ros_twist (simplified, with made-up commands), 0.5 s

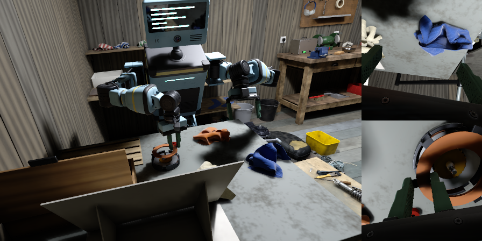R 564 -116 72, 0 0 -100, 28 -96 0, 25. L 588 195 173, 52 -8 -85, 14 99 -1, 110. Base. Camera 1360 -221 558, -90 16 -42, 20 98 -7

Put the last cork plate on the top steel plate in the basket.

right_twist: {linear: {x: 0.001, y: 0.000, z: -0.035}, angular: {x: 0.00, y: 0.00, z: 0.00}}
right_gripper: {position: 0.000}
left_twist: {linear: {x: 0.000, y: 0.000, z: 0.000}, angular: {x: 0.00, y: 0.00, z: 0.00}}
left_gripper: {position: 0.110}
cmd_vel: {linear: {x: 0.000, y: 0.000}, angular: {z: 0.000}}
